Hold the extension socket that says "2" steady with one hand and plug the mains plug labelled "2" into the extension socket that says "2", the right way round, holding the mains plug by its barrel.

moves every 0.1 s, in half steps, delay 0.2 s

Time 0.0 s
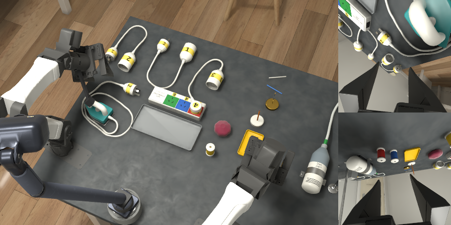C560 R552805383533568566411498546075 L426807467542576550411545507075

hold
R497488520507498504500 L502496508503502502500
R492468551518494509500 L505488522510506506500
R486448588527492517500 L506484532515508509500
R479426626538488526500 L506482539519512514500
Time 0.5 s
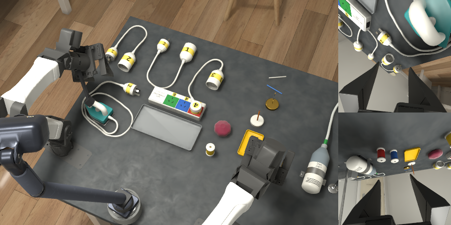C560 R552805384532569565411497546075 L426807467542576550411545507075

R473406655546486533500 L510478544523514516500
R465404667547484538500 L512478545522514518500
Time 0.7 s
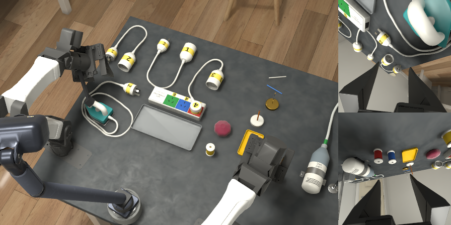C560 R550804389526568568411491544075 L426808468541576550410542509075

R455408668545484544500 L513480543522514518500
R446416664542482547500 L511482542521514520500
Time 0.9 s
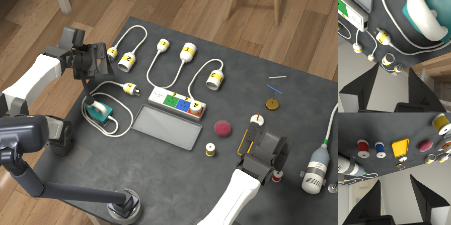C560 R549799399519564574410481540075 L427807470540576551409539514075

R438422661539480550500 L513482541521514520500
R432426660536478553500 L511480542521514520500
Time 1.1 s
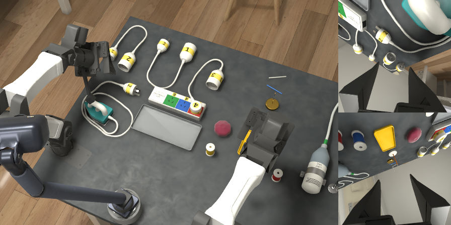C560 R546795410510560579411469534075 L428807471539576551408535518075

R424430657532476555500 L511480542521514520500
R417432653529474556497 L511480542522514518497
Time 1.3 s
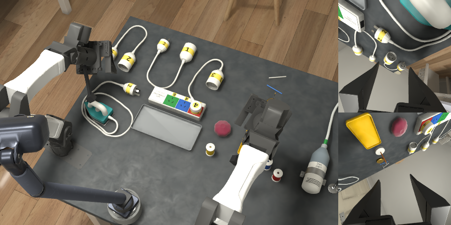C560 R542792420500556583414457528075 L429807473538577552407531522075

R405434646525472558500 L513480543520514517500
R396438638521470558500 L516482543520514517500
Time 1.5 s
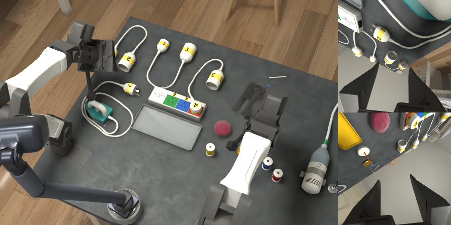C560 R537789431489551585419446522072 L430806474536577553407527525072

R386444632517468560500 L519480545519514519500
R376450625512466561497 L520480543522514518497
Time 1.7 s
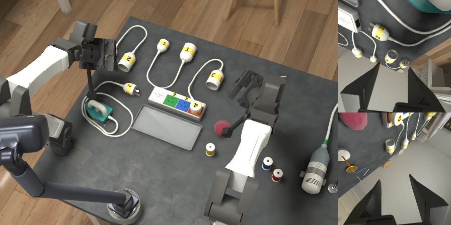C560 R531787441478546586425436514072 L430806476535577553407523529072

R369462614506464563500 L522482544522514518500
R364476599502460562500 L520484543522514518500
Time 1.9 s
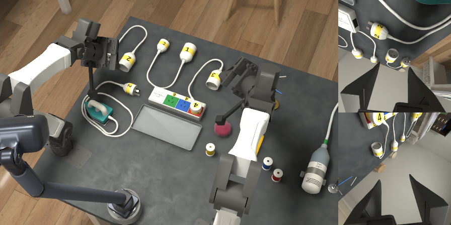C560 R523785450466540585433426508069 L432806477534577554407519532069

R361490584497458562500 L522488544519514519500
R359502575494456560497 L525490544519514519497
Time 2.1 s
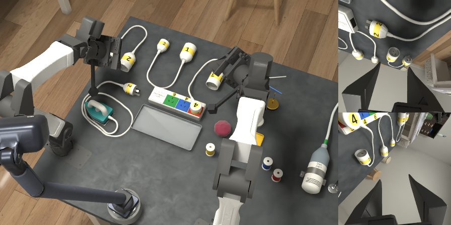C560 R514784458454535582443418503069 L433806479533577555408514536069

R357514567489454559500 L524502538517514518500
R356526554486450557500 L516524531513512517500
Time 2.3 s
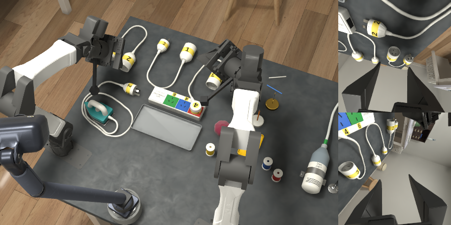C560 R505785464442530576454411500066 L435807481532577556408509539066

R359532538484450553500 L512534526509508515500
R369534522481450547500 L509536527
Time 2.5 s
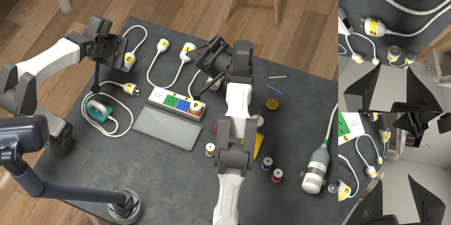C560 R495789469431524569466406499066 L436808482531577556409505542066

R389528509483456539500 L508534521506504509500
R415518501487464529500 L504530517
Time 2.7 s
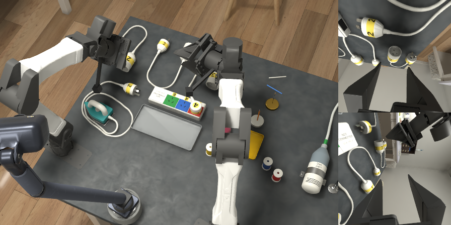C560 R485793471422520559476403501066 L437810483529577557410503543066

R443504498494474522500 L502524513
R467496496498482515500
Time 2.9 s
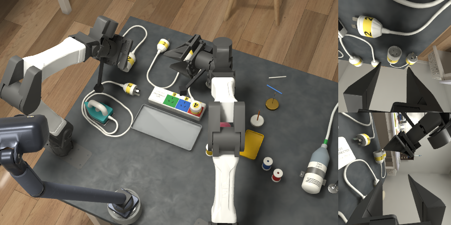C560 R477796472416516551484401504066 L437812485529577557410502544066

hold
hold
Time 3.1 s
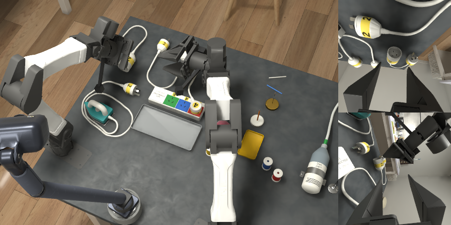C560 R474796471413514547487401506066 L438812485529576558410501544066

hold
hold
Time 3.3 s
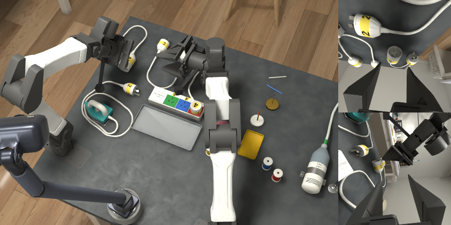C560 R474796471412513546488401505066 L438812485529576558410501544066

L497518501
L501528506501498503500
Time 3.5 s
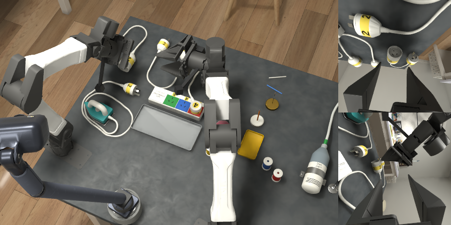C560 R474795471412512546489401505066 L438812486530576558410501544066

L506542509500494500500
L509562515
L513576520498492499500
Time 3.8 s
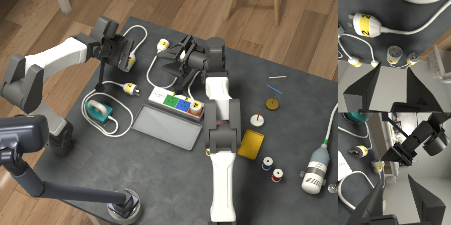C560 R474795471412512545489401505066 L438812486530576558410501544066

L516576524
L518568528
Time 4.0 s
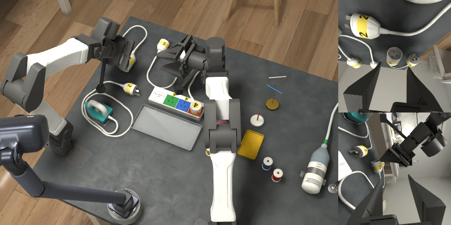C560 R474795471412512545489401505066 L438816486529576558410501543066

L516552527505496496500
L516538524
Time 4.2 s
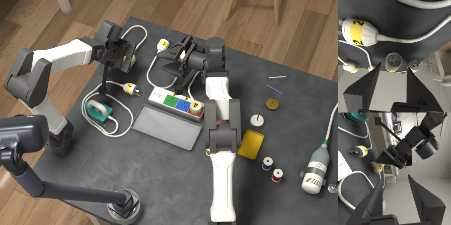C560 R474795471412512545489401505066 L439822487528578557409502542066

hold
L509516512
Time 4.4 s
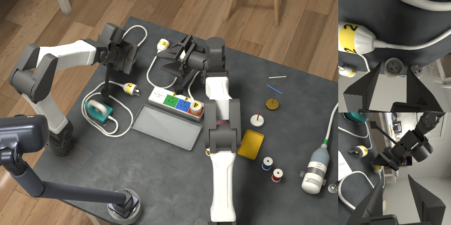C560 R474795471412512545489401505066 L440826489528577557409502542066

hold
hold
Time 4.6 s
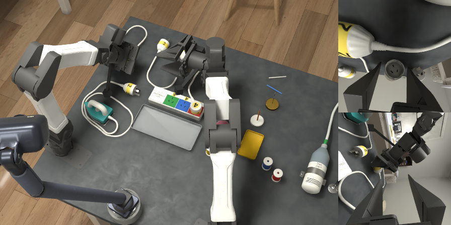C560 R474795471412512545489401505066 L441827490529576558409502542066

hold
hold
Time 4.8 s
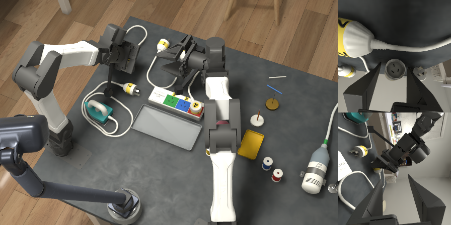C560 R474795471412512545489401505066 L441827491529575559409502542066

L498516499499496502460
L499516497499496502460
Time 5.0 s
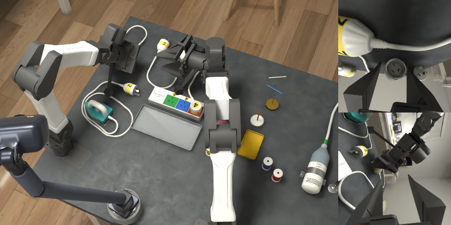C560 R474795471412512545489401505066 L441827491529575559409502542066

L498516496499496502460
L498516496499496502490
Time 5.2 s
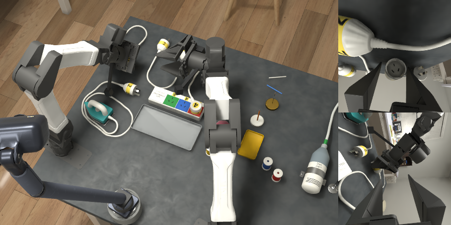C560 R474795471412512545489401505066 L441827491529575559409502542045

L498516496499496502490
L498516496499498502490
R496504507 L499508497
R493508515502500501500 L506476501501504498500
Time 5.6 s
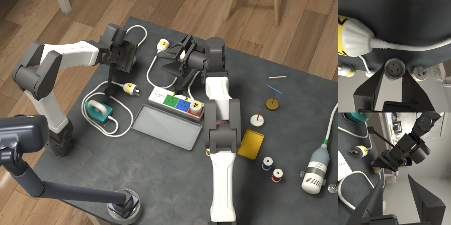C560 R474795471412512545489401505066 L442827491529575559409502542045

R489512521502504501500 L516438501503512495500
R483518524 L535406489502522489500
R474524526 L555378473502532482500
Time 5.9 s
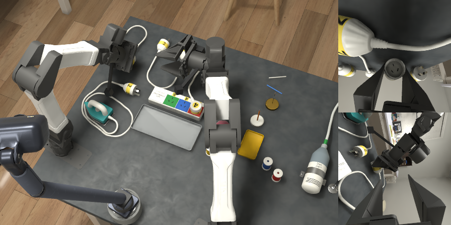C560 R474795471412512546489401505066 L442826491529575559409502542045

R466526528 L567364459501540475500
R463524529 L572370441498546473500
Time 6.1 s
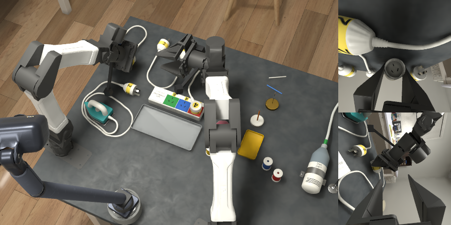C560 R473795472412512546489401505066 L443823490531576557411504544045

R466522528 L564388431491548476500
R472518527 L554404428489546479500
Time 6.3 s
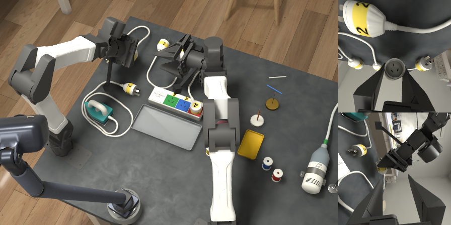C560 R471797473412512546489401505066 L447813489540572556414508551045

R478516524 L544418436490540482500
R484514523 L535430444493532484500
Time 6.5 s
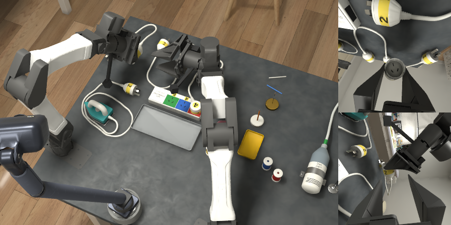C560 R469798474412512545489401505066 L451806485549571550420513559045

L525446456
hold
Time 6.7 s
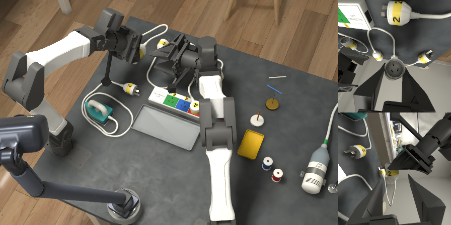C560 R468798475412512546489401505066 L454802481555571544425518564045

hold
hold
